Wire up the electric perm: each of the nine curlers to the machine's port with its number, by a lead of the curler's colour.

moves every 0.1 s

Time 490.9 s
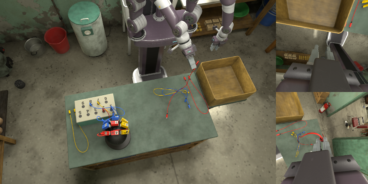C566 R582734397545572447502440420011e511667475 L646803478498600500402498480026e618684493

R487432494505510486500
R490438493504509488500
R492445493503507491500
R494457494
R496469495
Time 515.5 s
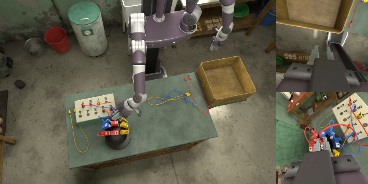C566 R467792339432565468493538592011e504724421 L646803478498600500402498480026e617684494

R499504499499500501500
R499504499
R499504499499500500500
R499504498
R499504499
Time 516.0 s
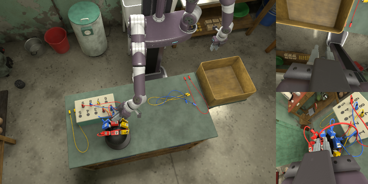C566 R466795338431564467493539592011e504727419 L646803478498600500402498480026e617684494

R500504499
R500503499
R500502500
R500502500
R500502500
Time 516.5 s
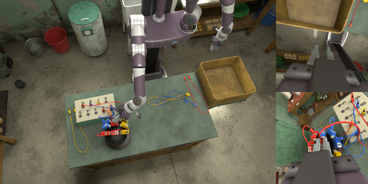C566 R466797337431564467493539592011e504729419 L646803478498600500402498480026e617684494

R500502500
R500503500
R500504499
R500505498
R500506498
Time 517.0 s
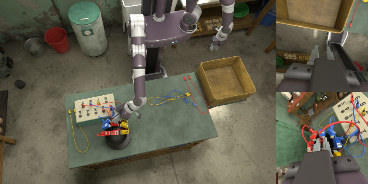C566 R466798337430564467493539592011e504731418 L646803478498600500402498480026e617684493

R500506497
R500506497
R500507497
R500508496
R500509496
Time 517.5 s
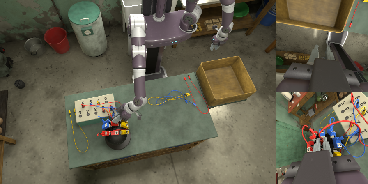C566 R466799337430563467493539592011e504732417 L646803479498600500402498480026e617684493

R500510495
R500509496
R500509496
R500511495
R500512495
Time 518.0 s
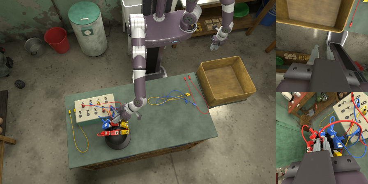C566 R466799336429563467493540592011e504733417 L646803479498600500402498480026e617684493

R499502497500500500500
R499503498501499498500
hold
hold
hold
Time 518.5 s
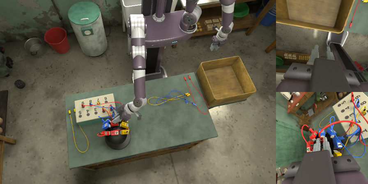C566 R466799336430564468493539592011e504732417 L646803478498600500402498480026e617684493

R500503498
R499500499500500500500
hold
hold
hold
R499499501500500500500
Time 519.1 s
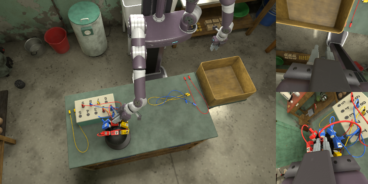C566 R466799336430564468493538592011e504732417 L646803478498600500402498480026e617684494

hold
hold
hold
hold
R499500500499500500515
R500502500499499499500
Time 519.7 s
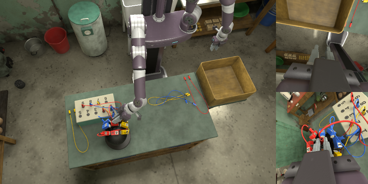C566 R466799336430564468493539592026e504732417 L646803478498600500402498480026e617684494

R500502499
R500500500500499499500
hold
hold
R504496504
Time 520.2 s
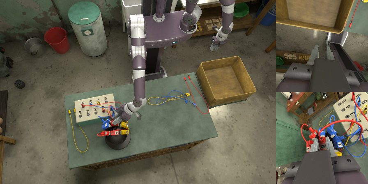C566 R467800336431565467493539592026e504731417 L646803478498600500402498480026e617684494

R512490508
R523488514496501499500
R534490520489502496500
R544495524483502493500
R551501528480503489500
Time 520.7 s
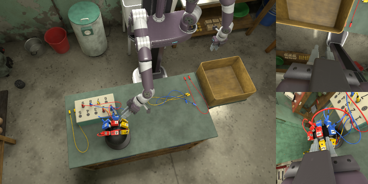C566 R484796345435563457498555583026e510723426 L646803478498600500402498480026e617684494

R556507530478503486500e519495537 Le501500500
R558512531478503484500e518502537 Le502500500
R558515530480503482500e517500530
R558517530482502481500e518498524
R559520530484502479500e520496518 Le498501501
